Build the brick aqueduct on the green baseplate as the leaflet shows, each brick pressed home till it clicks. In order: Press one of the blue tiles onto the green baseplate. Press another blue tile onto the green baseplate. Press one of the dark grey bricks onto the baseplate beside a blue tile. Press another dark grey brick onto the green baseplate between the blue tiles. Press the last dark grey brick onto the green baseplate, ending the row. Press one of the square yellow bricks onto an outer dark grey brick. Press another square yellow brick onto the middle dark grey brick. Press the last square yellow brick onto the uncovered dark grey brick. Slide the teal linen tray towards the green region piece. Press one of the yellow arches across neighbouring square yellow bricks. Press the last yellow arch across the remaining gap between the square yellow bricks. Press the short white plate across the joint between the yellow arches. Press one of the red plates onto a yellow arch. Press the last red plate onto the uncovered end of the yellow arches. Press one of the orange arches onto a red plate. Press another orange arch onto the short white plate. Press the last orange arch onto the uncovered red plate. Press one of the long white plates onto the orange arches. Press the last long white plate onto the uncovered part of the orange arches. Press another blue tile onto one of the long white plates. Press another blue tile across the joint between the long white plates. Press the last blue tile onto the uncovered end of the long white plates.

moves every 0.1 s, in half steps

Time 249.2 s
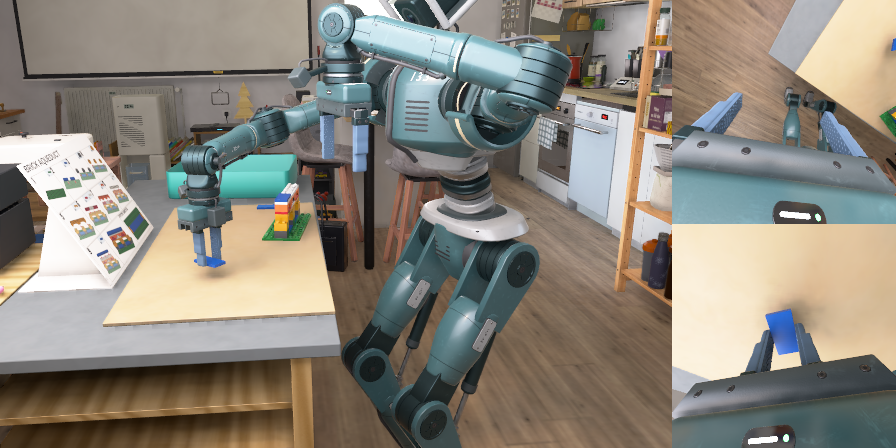C517 R428612558499600499560501580031e455553626 L500552499500600501458499591110e567516470

R532440583502534499500
R535446591502534499500
R538452594502534499500
R537456597502534499500
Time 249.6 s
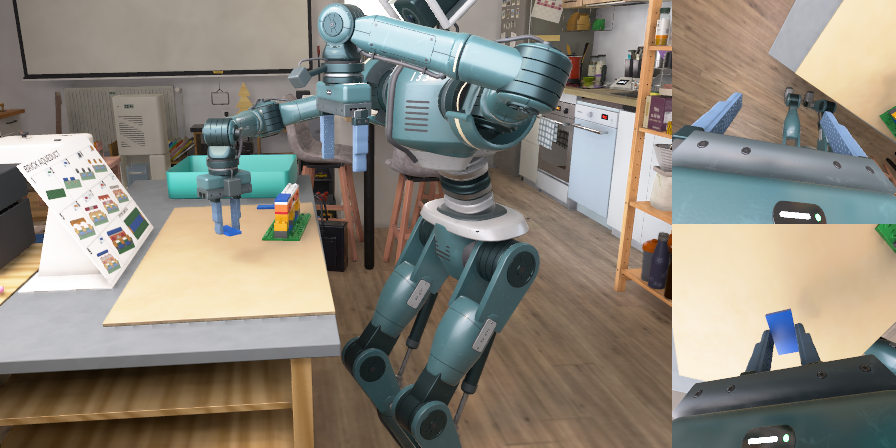C517 R437601579499600499579501561031e451549653 L500552499500600501458499591110e567516470

R539462598502534499500
R539466598502534499500
R540470600502534499500
R540474600502534499500
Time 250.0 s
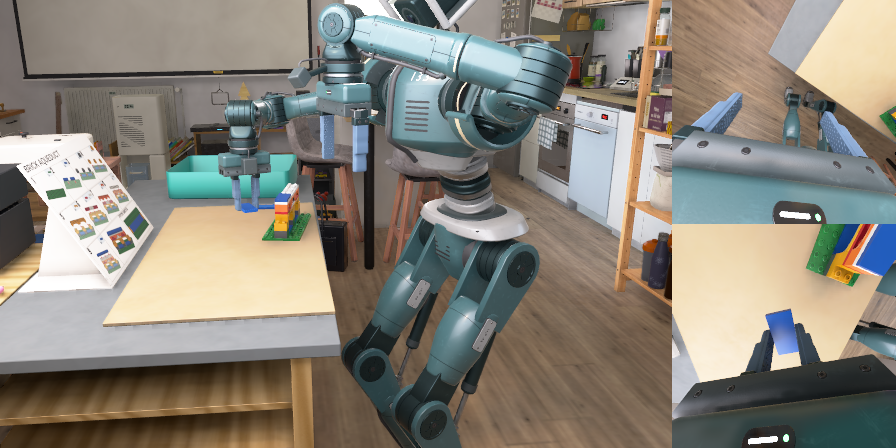C517 R444595597499600499591502542031e453548669 L500552499500600501458499591110e567516470

R541478602502534499500
R541482602502534499500
R541484602502534499500
R539490603502534499500
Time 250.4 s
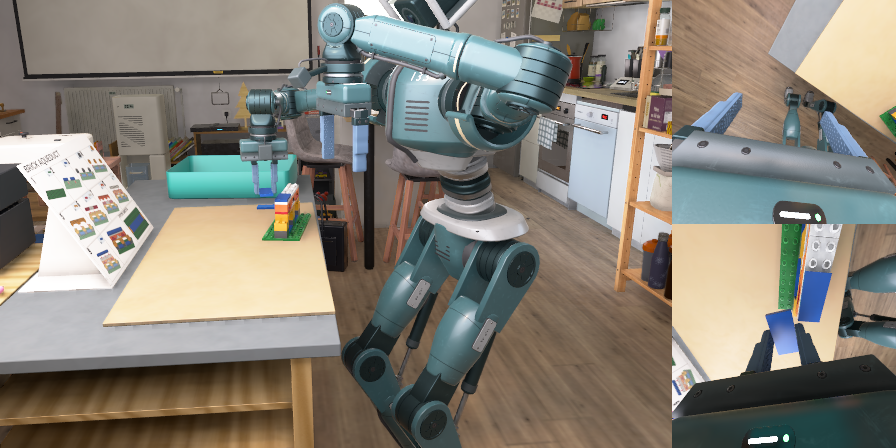C517 R453591618499600499598501519031e462544690 L500552499500600501458499591110e567516470

R539496603500534497500
R539502596500532497500
R533508580502526499500
R524514562503520500500
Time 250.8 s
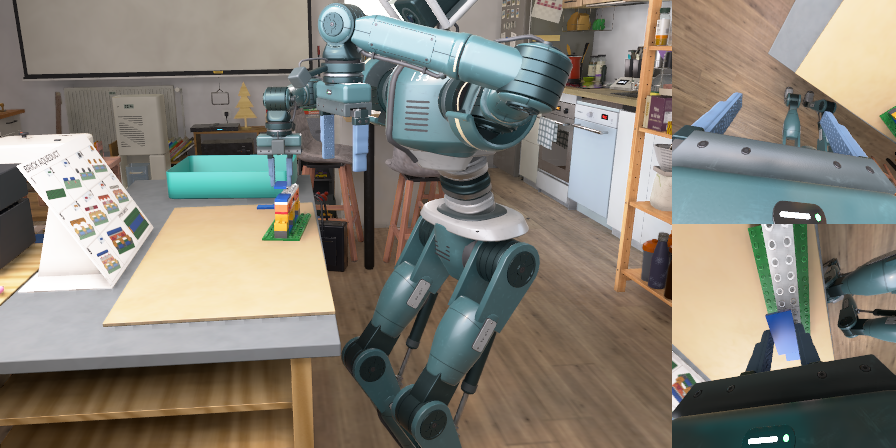C517 R461592637499600500600501498031e477539708 L500552499500600501458499591110e567516470

R517516542502514499500
R511512524500510500500
hold
R500502503
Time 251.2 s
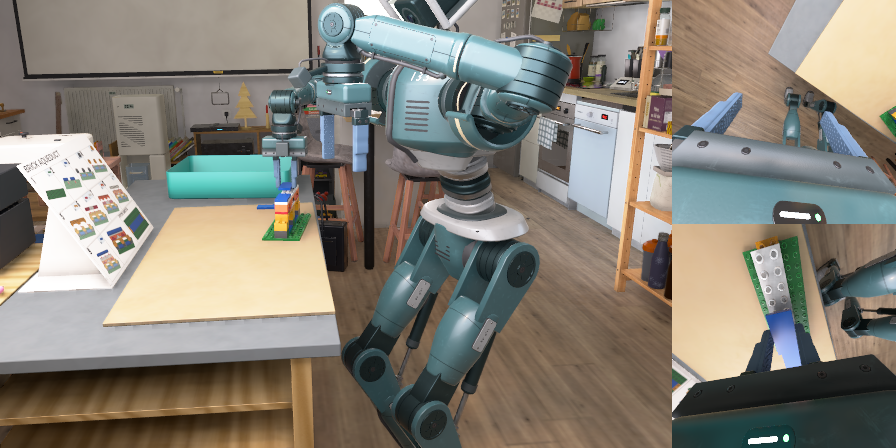C517 R463594641499600500600501492031e483536713 L500552499500600501458499591110e567516470

hold
hold
R500506500
R500510500
